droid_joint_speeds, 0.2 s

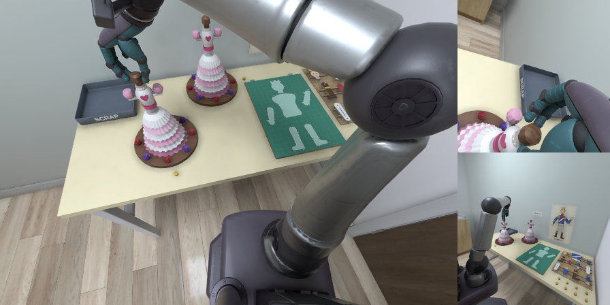R joints 3 16 59 74 1 65 -26, 378 384 264, 0 -2 -100, 23 97 -2, 30, tips 15 24 125, 24 69 125, 6 69 126, -10 40 64, -22 40 58. Torso joints 436. Base. Camera 9 157 546, 52 2 -86, 3 -100 0

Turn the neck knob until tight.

[-0.43, 0.89, 0.28, -0.86, -0.14, 1.16, -1.49, 0.71, 0.000, 0.015, 0.000, 0.000, -0.010, 0.002, 0.000, -0.015, 0.000, 0.000, -0.001, 0.008, 0.000, 0.000, 0.000, 0.000, 0.000, 0.000, 0.00]
